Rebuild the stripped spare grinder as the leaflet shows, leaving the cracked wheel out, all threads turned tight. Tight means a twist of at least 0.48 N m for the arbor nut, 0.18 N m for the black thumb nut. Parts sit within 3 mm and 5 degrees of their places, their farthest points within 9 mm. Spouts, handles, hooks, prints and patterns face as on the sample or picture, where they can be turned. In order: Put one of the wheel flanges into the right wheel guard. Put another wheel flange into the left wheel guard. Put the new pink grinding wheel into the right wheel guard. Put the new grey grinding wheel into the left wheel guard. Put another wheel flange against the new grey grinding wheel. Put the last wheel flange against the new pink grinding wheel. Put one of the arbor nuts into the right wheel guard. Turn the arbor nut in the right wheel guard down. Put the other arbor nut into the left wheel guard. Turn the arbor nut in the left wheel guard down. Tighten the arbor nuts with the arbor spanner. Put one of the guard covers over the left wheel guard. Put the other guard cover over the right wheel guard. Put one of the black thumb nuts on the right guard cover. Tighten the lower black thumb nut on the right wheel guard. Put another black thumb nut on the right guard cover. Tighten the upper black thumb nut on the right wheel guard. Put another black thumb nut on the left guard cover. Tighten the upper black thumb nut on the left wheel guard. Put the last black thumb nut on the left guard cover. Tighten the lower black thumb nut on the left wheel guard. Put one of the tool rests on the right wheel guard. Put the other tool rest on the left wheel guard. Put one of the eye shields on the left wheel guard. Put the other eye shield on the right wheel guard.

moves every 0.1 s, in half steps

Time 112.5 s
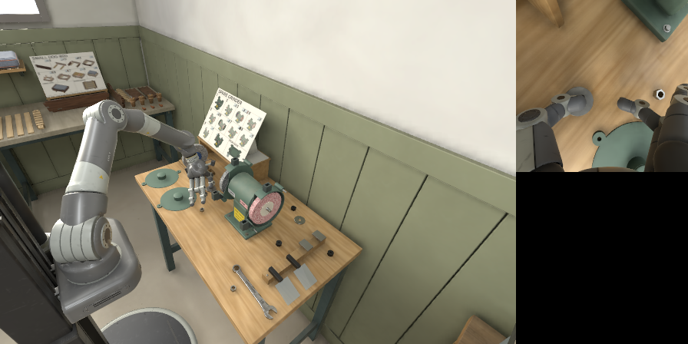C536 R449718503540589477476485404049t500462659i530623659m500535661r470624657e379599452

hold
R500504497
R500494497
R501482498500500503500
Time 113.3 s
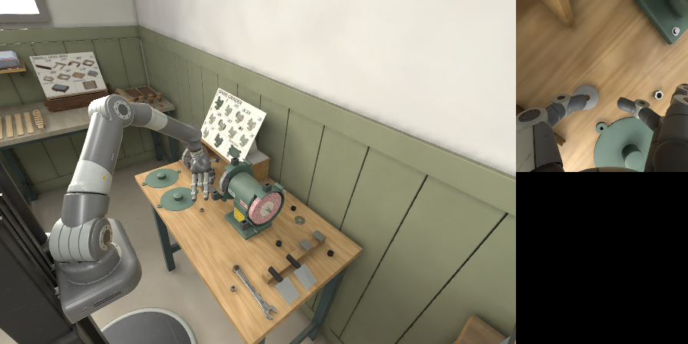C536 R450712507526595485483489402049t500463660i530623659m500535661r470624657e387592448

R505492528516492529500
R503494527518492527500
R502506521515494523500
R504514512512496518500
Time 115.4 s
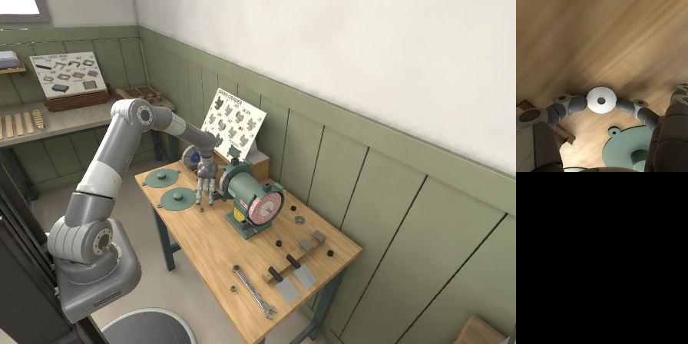C536 R451721513505600499490500400043t500465658i530622659m500532660r470624657e405593447

Rt500503500m500495500
Rt500499501i500502498m500498500
Rt500500501i500499500m500495498r500497502
Rt500501500i500497503r500494505
Rt500504498i500496503m500493498r500493506
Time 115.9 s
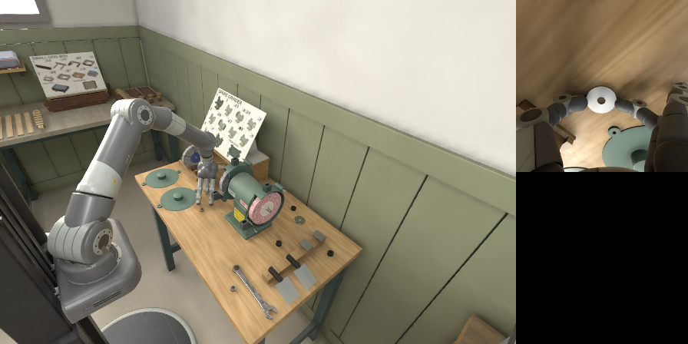C536 R451721513505600500490500400042t500465658i530618663m500531659r470621660e405592447

Ri500497502m500494499r500492506
Ri500497502r500492506
Ri500494505r500492506
R500498500i500492506m500493498r500492506
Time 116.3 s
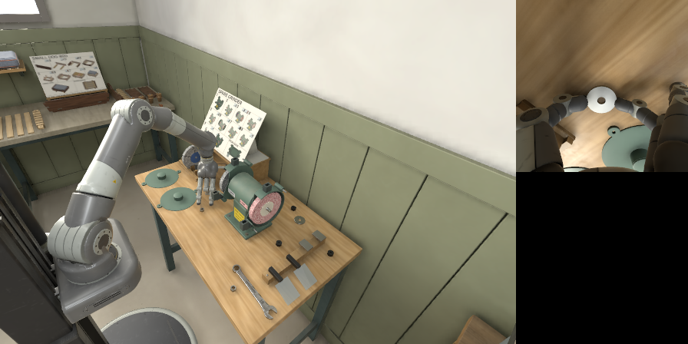C536 R451721513505600498490499400042t500465658i530615665m500531660r470618663e405593447

R500486500t500505498m500492498
R500472500501500498500t500506498i500497502m500491497r500492506
R506454495494504491500t500507498i500498501m500490497r500492505
R511440488485506482500i500497502m500489496r500493504
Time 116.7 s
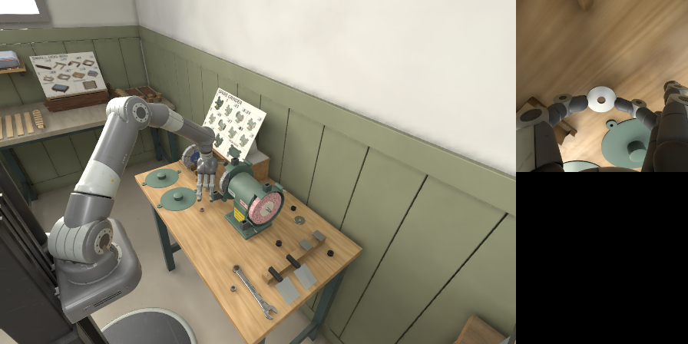C536 R452713512509599495489496401041t500466658i530610669m500530660r470608670e402590446

R513438485479508478500t500508497i500495503r500494504
R518448481476508476500i500494503r500493504
R520456482474508474500
R519462484474510474500i500495502r500496502
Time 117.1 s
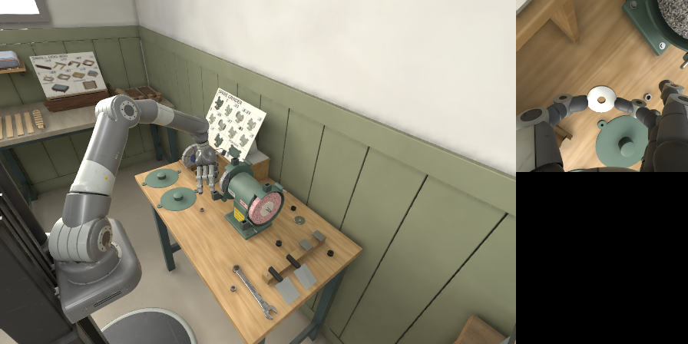C536 R456702507526594477481482404041t500466658i530603672m500530660r470601674e393592448

R516464484475510473500i500494503r500497501
R516468484475508473500t500507497i500493503r500497501
R516470484475508473500
R518474485475508473500i500496502r500496501
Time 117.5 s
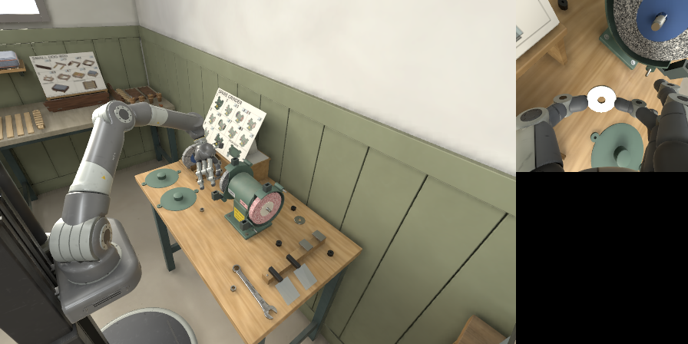C536 R460695503541582459469470410041t500466658i530596675m500530660r470597675e385599453

R516476484475508473500
R516478484475506473500
R516478484476506471500
R516480484476506471500
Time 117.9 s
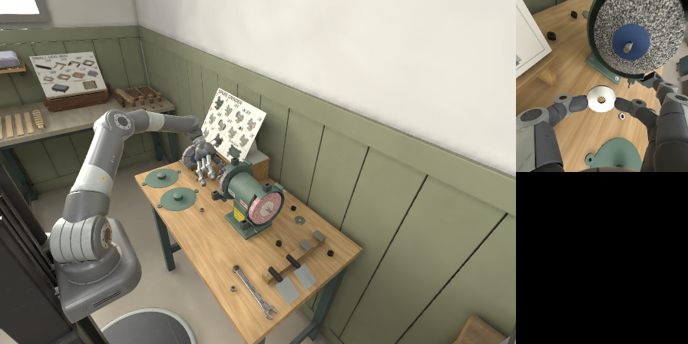C536 R464689500554563444458462418041t500466658i530595676m500530660r470594676e381610458

R516480484476506471500
R517482483475506473500
R518484481475506473500
R518484481476504471500
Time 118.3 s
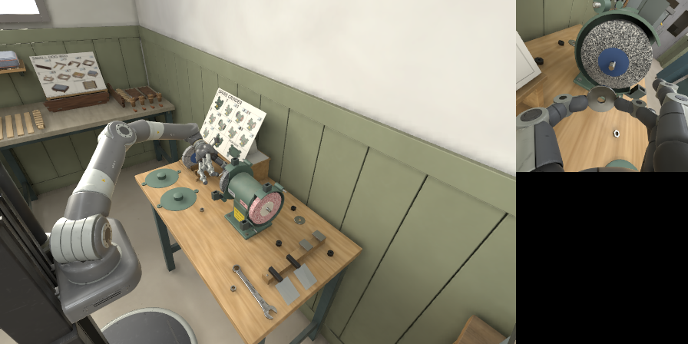C536 R468685496562540432446458427041t500466658i530595676m500530660r470594676e378623462

R519484479476504471500
R521484481476504471500
R525484478478504472500
R525486478477502474500
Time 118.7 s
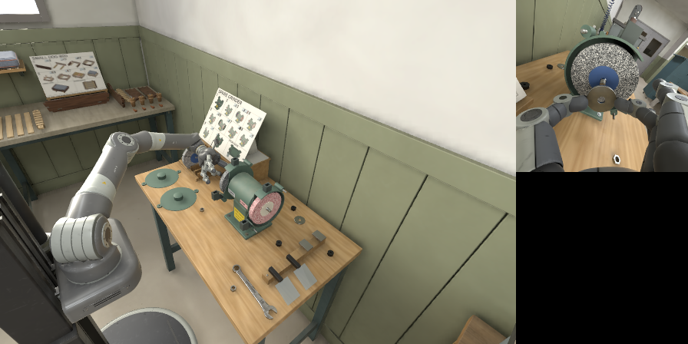C536 R473680491566514426435459435041t500466658i530595676m500530660r470594676e377635465

R525490481480502476500
R522498486484502481500
R514500490
R505502496498500496500
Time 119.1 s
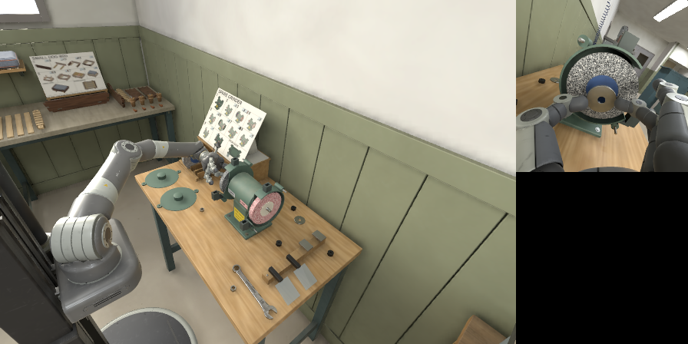C536 R476679489565499424430461440041t500466658i530595676m500530660r470594676e378644465

R500498500
hold
hold
hold
R502500497
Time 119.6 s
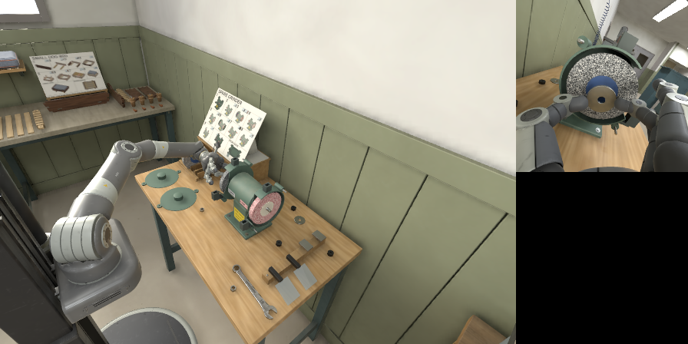C536 R476680489566499425430461440041t500466658i530595676m500530660r470594676e378645465

R503500495
R506500492
R507500490
R507500490
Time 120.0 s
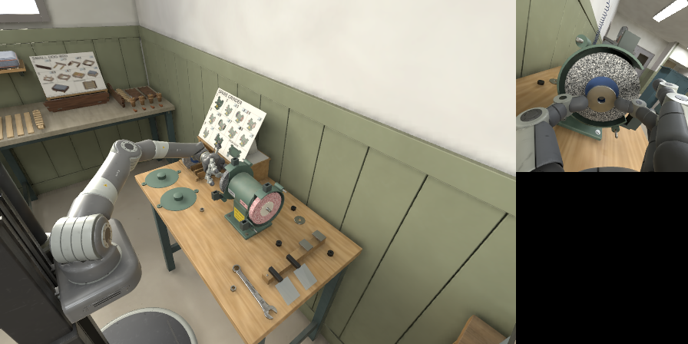C536 R478680487566499424430461440041t500466658i530595676m500530660r470594676e378644465

R505498493
R505498493
R506500492
hold
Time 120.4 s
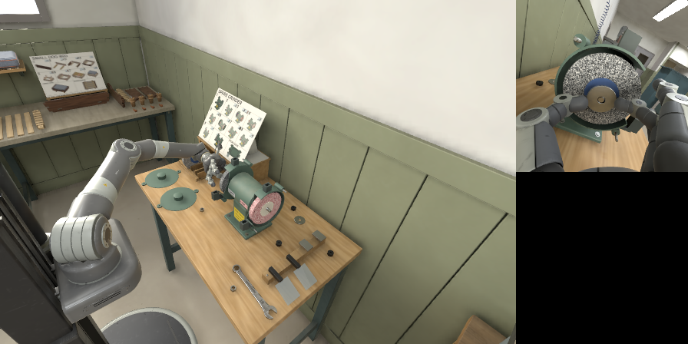C536 R479680485565499424430461440041t500466658i530595676m500530660r470594676e378643465

hold
hold
R506500492
R512500486e506484499
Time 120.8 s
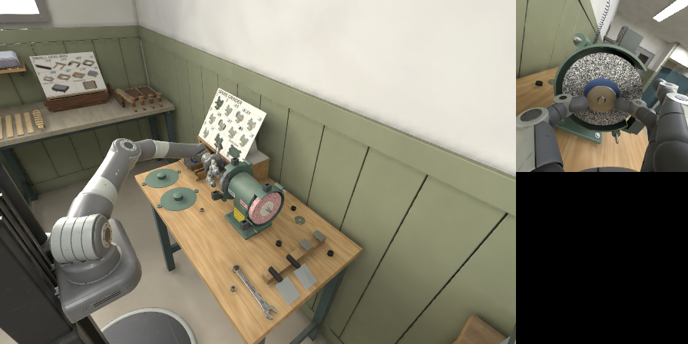C536 R480680484566499425430461440041t500466658i530595676m500530660r470594676e378642465

R512500484e504488501
R509500487e500494500
R505500493
R503500495
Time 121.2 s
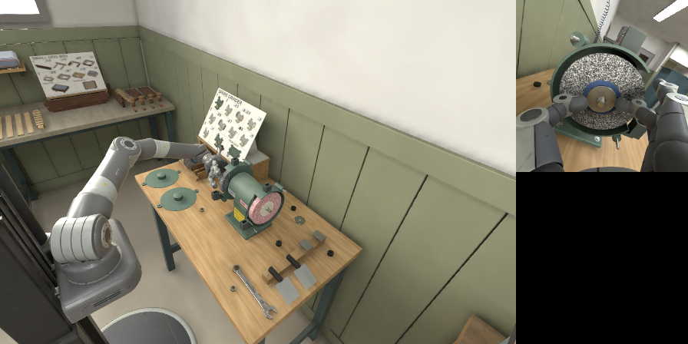C536 R481680483566499425430461440041t500466658i530595676m500530660r470594676e378641465

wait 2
R501500498t500506498m500491497
Rt500502499m500497499
R500500500t500499500m500501500
R498500503t500498500m500502500
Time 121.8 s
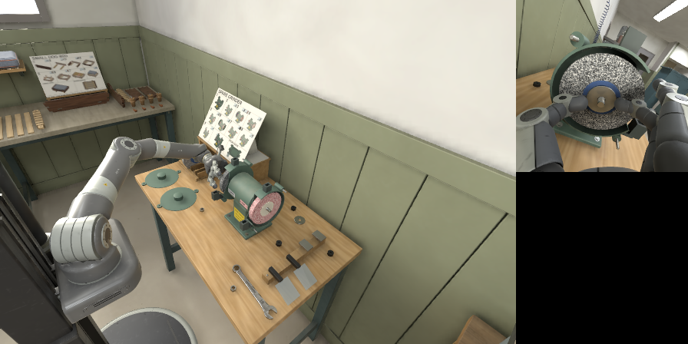C536 R481680483565499424430461440042t500465658i530595676m500530660r470594676e378641465

R489500512t500496500m500504500
R478496524t500496501i500509496m500505501r500509496
R464476531505498506500t500498501i500517491r500519490
R450450529512496511500i500519489r500518490
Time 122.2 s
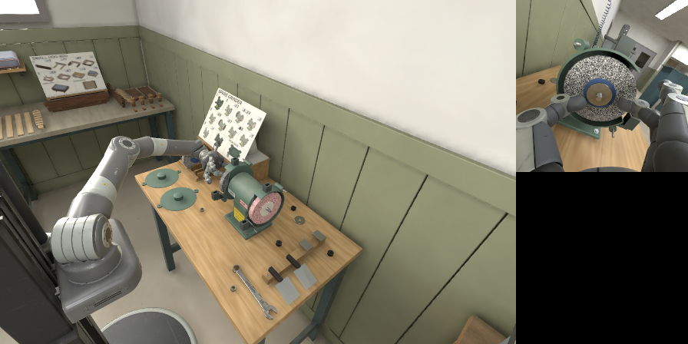C536 R475676488566503425432461438049t500462659i530606671m500535661r470606670e377640465

R451422517521496515500i500515490r500516490
R468408507526496518500i500512491r500513490
R510404502527494521500t500501500i500511491r500511492
R549410500527494521500r500508494
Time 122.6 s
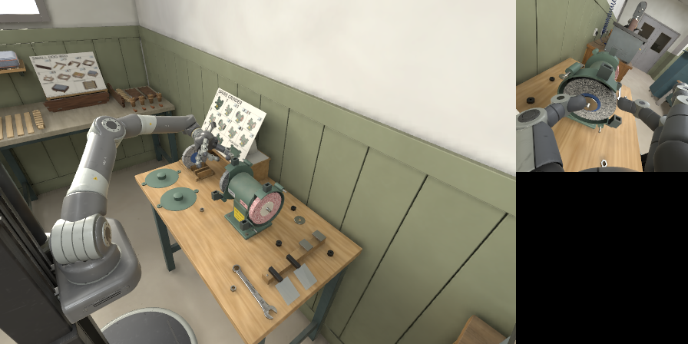C536 R472657490567527431440464428050t500462659i530621660m500535661r470622659e371617459

R575422501527494521500
R588434501528494522500i500503498r500501499
R593442500528494522500
R598448496527492524500
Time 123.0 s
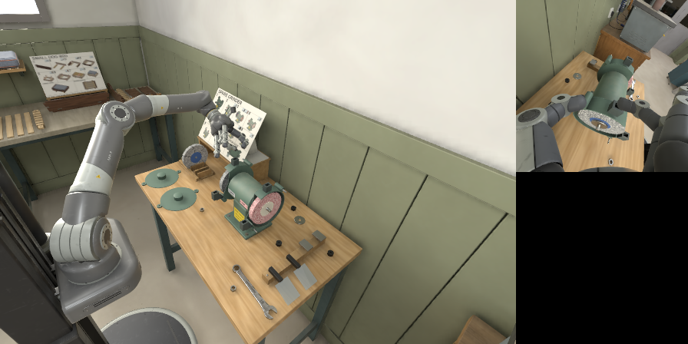C536 R491643490563551442449471419049t500463659i530624657m500535661r470623659e386600453

R602460491527492524500r500502498
R603470482527494521500
R606484472527494521500i500502498
R605496466525494523500r500503497
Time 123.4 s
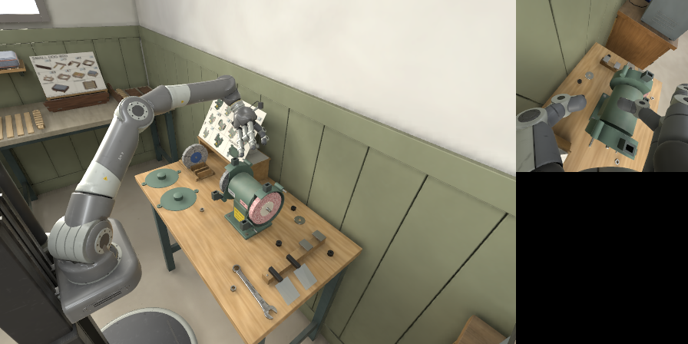C536 R514638486554572456457479412049t500463659i530623659m500535661r470622659e405592446

R600506458524494522500
R599516453523494519500i500503497
R595524449523496519500
R590532446521496519500
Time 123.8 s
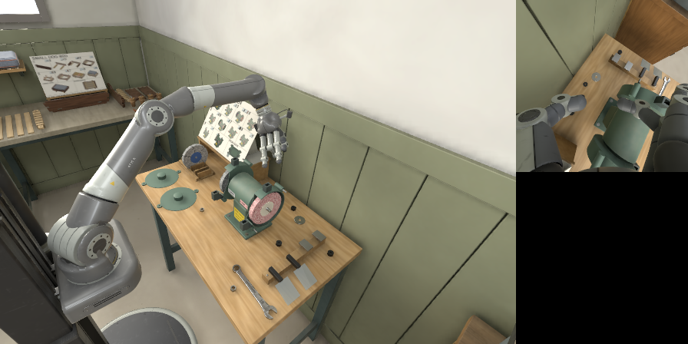C536 R535642476543585471462488408049t500463659i530623659m500535661r470622659e424590438

R588540445519496518500
R584546444517498517500
R581552444516500516500
R578560448514500515500
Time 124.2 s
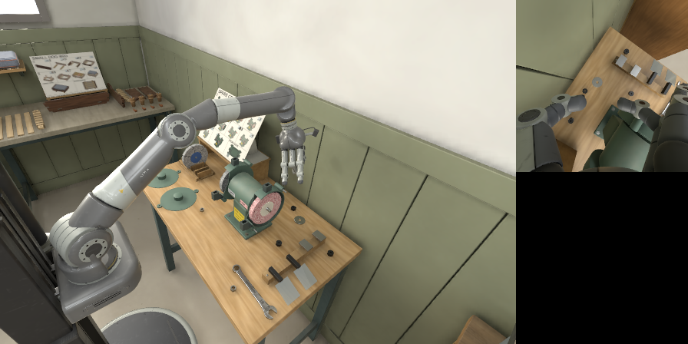C536 R553652464532593482464494407049t500463659i530622659m500535661r470622659e443596429

R571572452514500512500
R563580459512502511500
R548590470510502510500
R534602483508502510500
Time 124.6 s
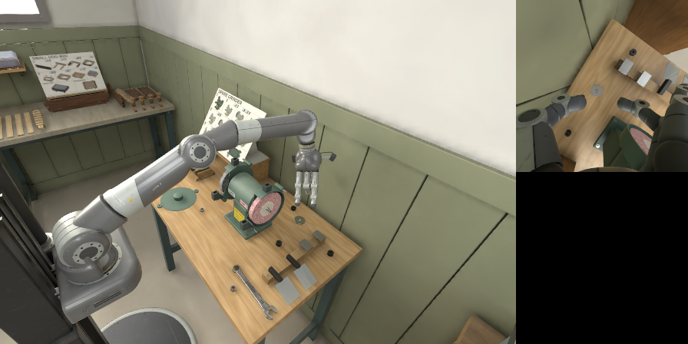C536 R565670456524597489463499407049t500463659i530622659m500535661r470622659e458608422

R514604498507504507500
R499604509505504506500
R486604517504504505500
R482604519504504505500
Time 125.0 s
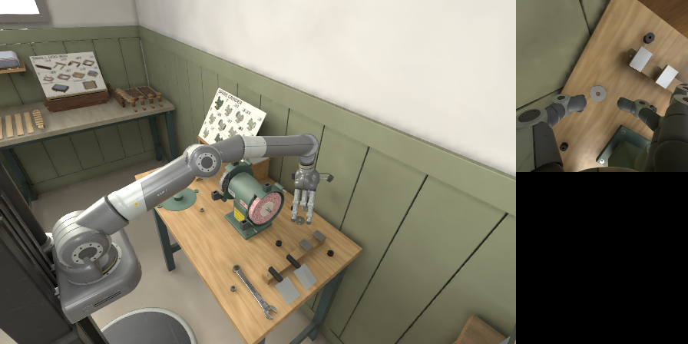C536 R564693458518598492460500408049t500463659i530622659m500535661r470622659e462617423

R479600519502504504500
R479592519502504501500
R484572516502504501500
R491548509
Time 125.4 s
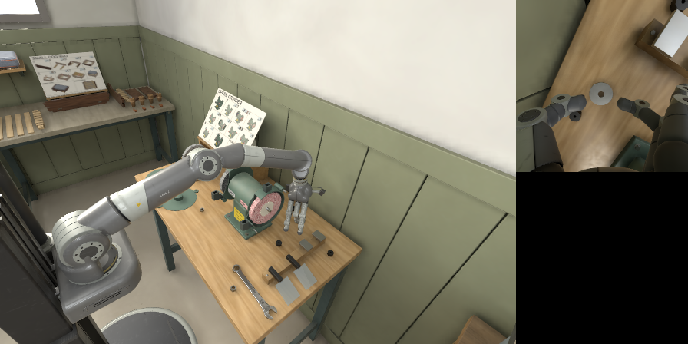C536 R560712462516598492457500410049t500463659i530622659m500535661r470622659e462623426

R498524503
R499508502
hold
hold
hold
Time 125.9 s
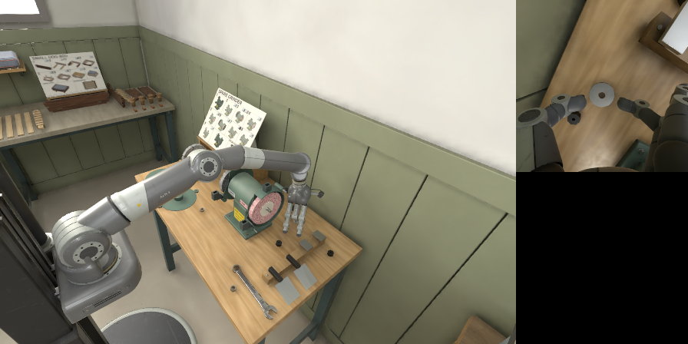C536 R560714462516598493457500410049t500463659i530622659m500535661r470622659e462624427

R498510499
R498522499
R498526499
R501524498499500502500
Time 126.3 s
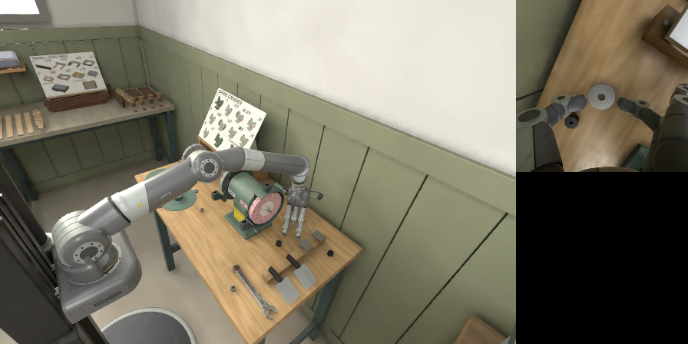C536 R560717462516598492457500410049t500463659i530622659m500535661r470622659e462626427

R501522498
R501518498
R498510499
Rr500502498
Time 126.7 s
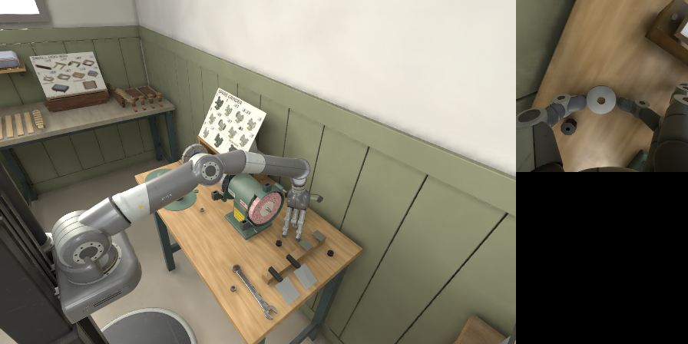C536 R560720462516598492457499410049t500463659i530622659m500535661r470623659e463628427

hold
Rr500503497
R500506500t500504499i500502498m500496499
Rt500505499m500495499r500502498
R498504499
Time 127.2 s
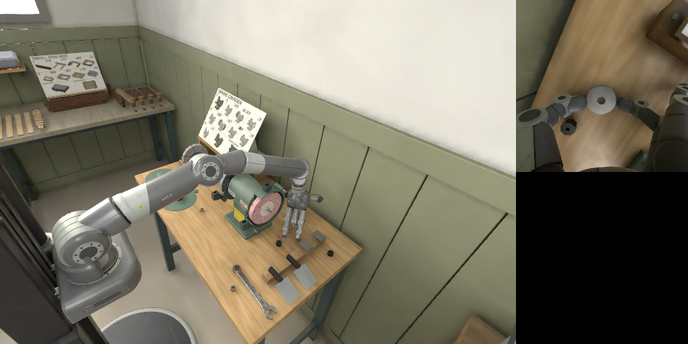C536 R560721462515598492457499410044t500465658i530622660m500533660r470623659e463629427

R498502499t500498501m500495500
Rt500503499m500498499
Rt500505499i500500499m500495498r500499500
Ri500497502r500496503
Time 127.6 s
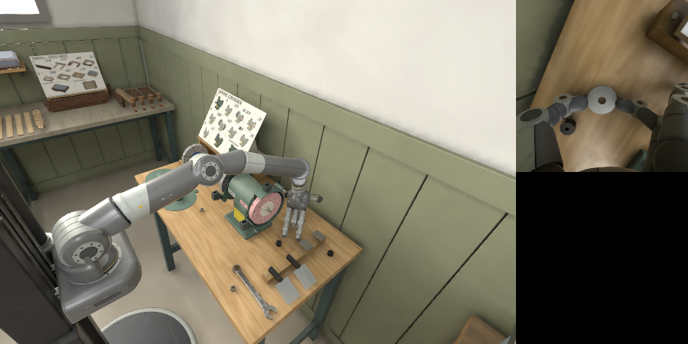C536 R560721462515599492457499410043t500466658i530620661m500532660r470622659e463629427

Rt500506498i500495504m500494498r500494505
Rt500506498i500496503m500493497r500492506
Ri500497503m500492497r500491507
Ri500497502r500490507
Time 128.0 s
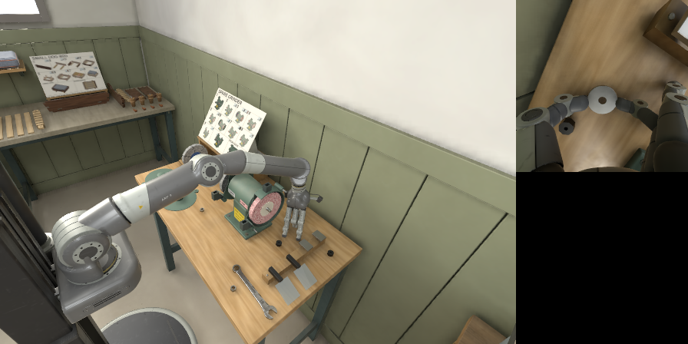C536 R560720461514599491457498410042t500466658i530611668m500532660r470618663e463629427

R502498501500500500500t500507498i500498501m500490497r500491507
R502488504504500498500t500508497i500496502m500489496
R507472505508502496500i500495503r500495504
R515444493513510502500i500494504r500496503
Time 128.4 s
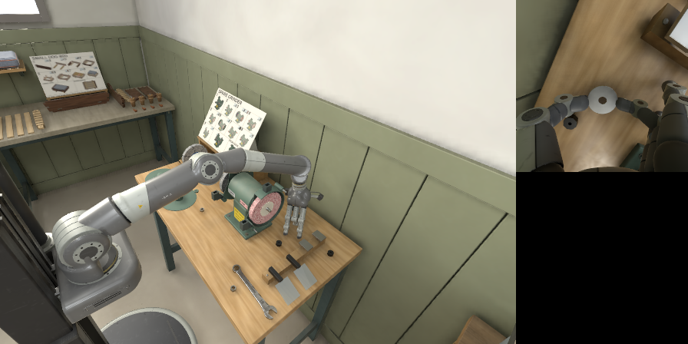C536 R560716462514599493456499410042t500467658i530606671m500532661r470609670e463627427

R522424479519516511500i500493504
R521420466524520515500
R509424463525522517500i500498501
R497430463525520520500i500498501
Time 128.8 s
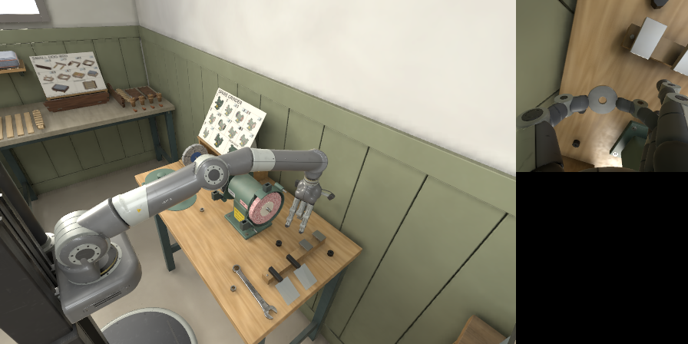C536 R563699455503600508442508419042t500467658i530601674m500532661r470608670e468623416

R492436463525518523500
R488444462525518523500
R486448461525516523500
R484450464524514524500
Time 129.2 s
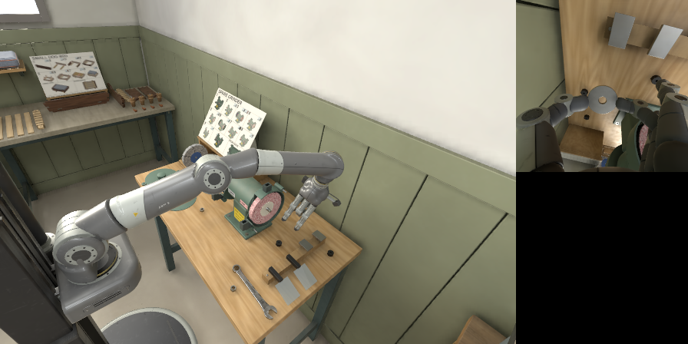C536 R560688449490596525432512428042t500467658i530600675m500532661r470608670e472617405

R484454464523514526500
R483458466522514528500
R478460465524512529500
R474468464524510529500
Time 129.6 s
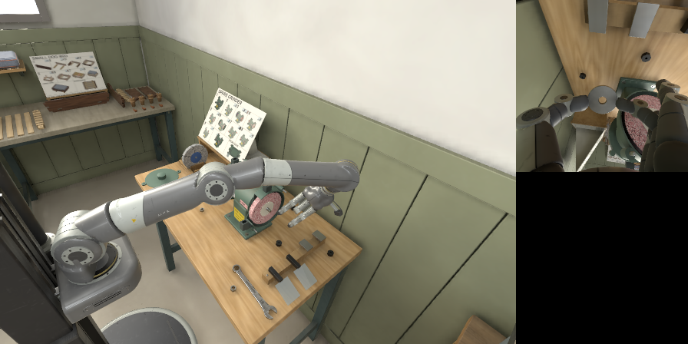C536 R555677441474585545422509439042t500467658i530600675m500532661r470608670e476617394

R471474465523510531500
R467480467523508531500
R463486466520506531500
R459496468520506531500
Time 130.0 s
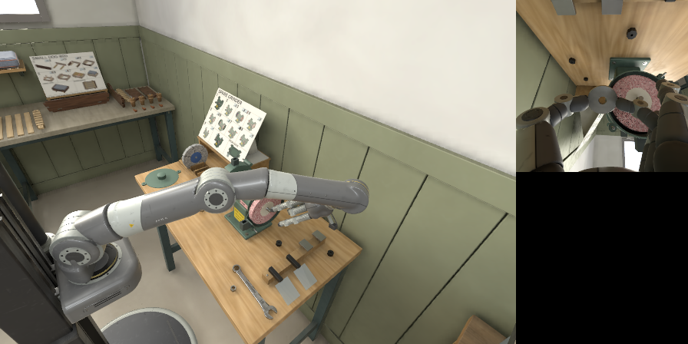C536 R548673434460569560417500445042t500467658i530600675m500532660r470608670e477615386

R456506472521504532500
R454514475520502534500
R456522476519502533500
R453526477519500533500
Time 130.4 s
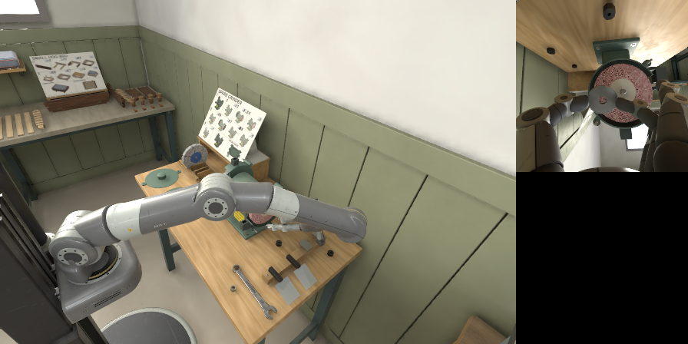C536 R538676428448548570417488446042t500467658i530600675m500532660r470608670e478616379

R451526480517498534500
R448526483517498534500
R448524490516496533500e508524464
R457512509514496529500e510526465
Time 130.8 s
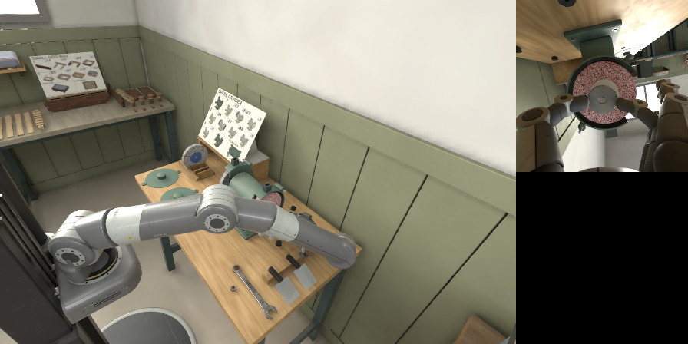C536 R527680426438525574422475443042t500467658i530600675m500532660r470608670e480620372

R473500525511496522500e507524480
R488496521505496513500e503518492
R495498507
R498500499500500500500
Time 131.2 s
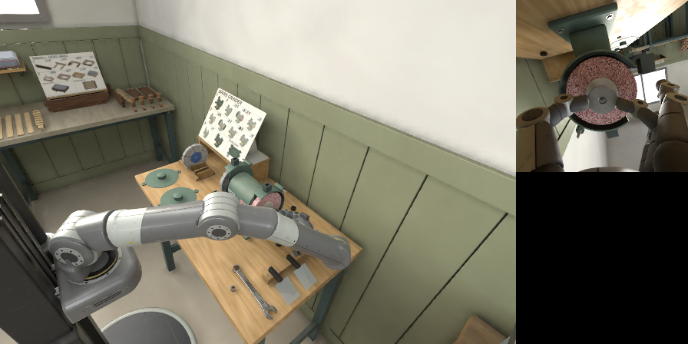C536 R524680429435516574425470441042t500467658i530600675m500532660r470608670e481623369

hold
hold
hold
hold
R499500502
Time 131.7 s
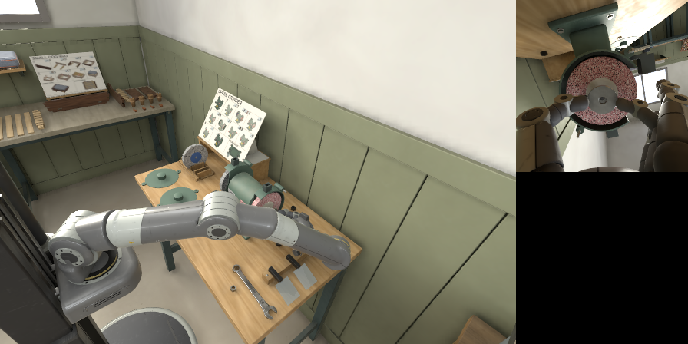C536 R524679429435517574425471441042t500467658i530600675m500532660r470608670e481623369

R497500505
R493500507
R493500507
R494498508
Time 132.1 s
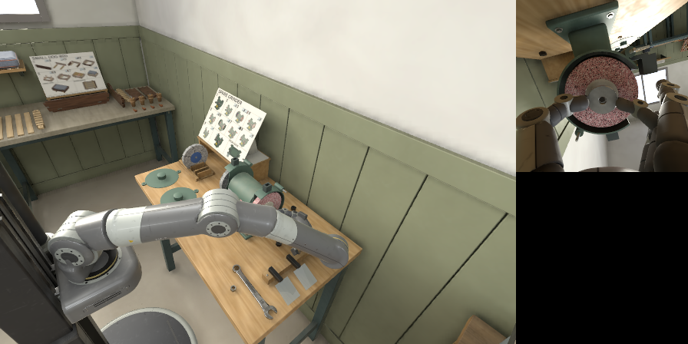C536 R523680431435517574425470441042t500467658i530600675m500532660r470608670e481622370

R495498507
R493498507
R493500507
hold
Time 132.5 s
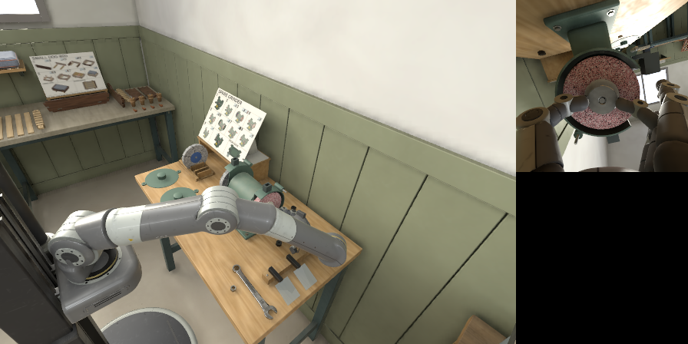C536 R521680432435517574425471441042t500467658i530600675m500532660r470608670e480620372

hold
hold
R495500507
R488500514
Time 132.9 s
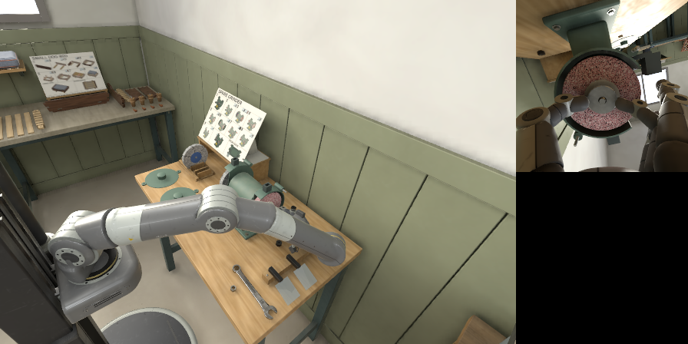C536 R521680433435516574425471441041t500467658i530600675m500532660r470608670e480620372

R487498515
R489498512
R493500507
hold
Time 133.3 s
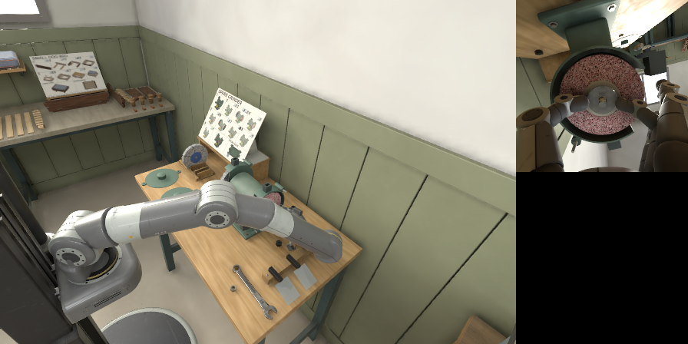C536 R519679435435517574425470441041t500467658i530600675m500532660r470608670e480618374

hold
R499500502t500504498m500495498
R500500500t500501500m500499500
Rt500498500m500501500
R502500497t500497500m500503500
R509500487t500496500m500504502
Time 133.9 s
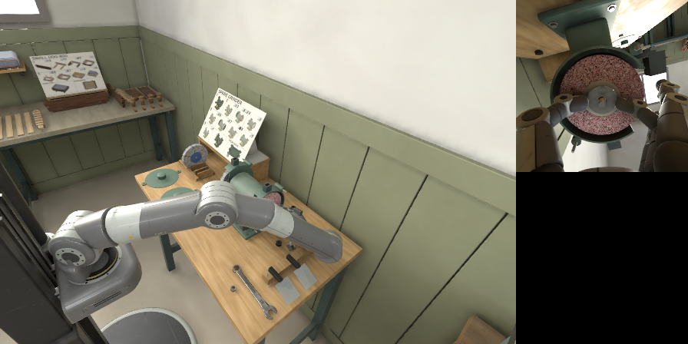C536 R519680435435517574425471441043t500466658i530600675m500532660r470608670e480618374

R516500477t500496501i500505497m500503501r500503498
R520500475i500514491r500508494
R518500478i500515490r500507495
R509500487i500516489r500506496
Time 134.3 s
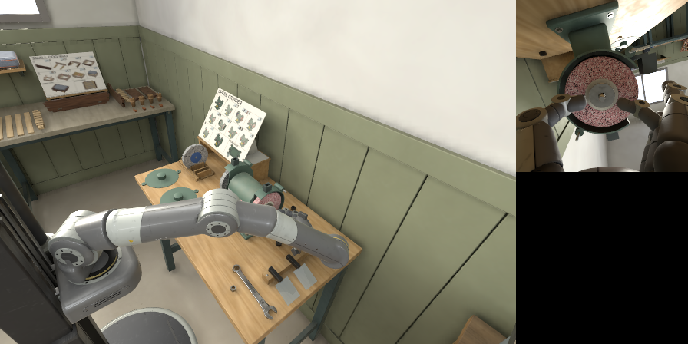C536 R523680430435517574425470441049t500463659i530610668m500535661r470613667e481622370

Ri500513490r500505496
Ri500510492r500505496
Ri500506495r500505496
R501500498t500504499i500504497m500496499r500510491
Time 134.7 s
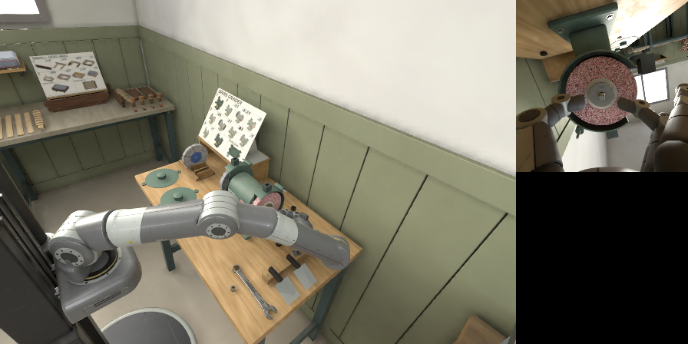C536 R524680429435517574425471441050t500462659i530623658m500535661r470616664e481623370

R501502488494504498500t500507499m500494499
R498506474487506494500t500505499i500498502m500493498r500505495
R487512464481510492500t500501499i500499500m500497499r500505495
R474520457474514492500t500506499m500495500
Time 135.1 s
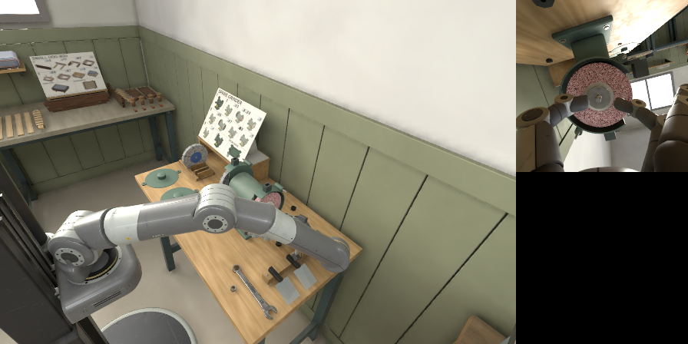C536 R523682424439525575421468447039t500467658i530623658m500529660r470619662e479615370

R471520455470516491500t500509497i500499500m500491497r500504496
R470518456468516490500t500504500i500502499m500497500r500506495
R473518459468514490500t500504498i500500501m500493497r500505496
R473516462467514491500t500509497i500496504m500485494r500501499
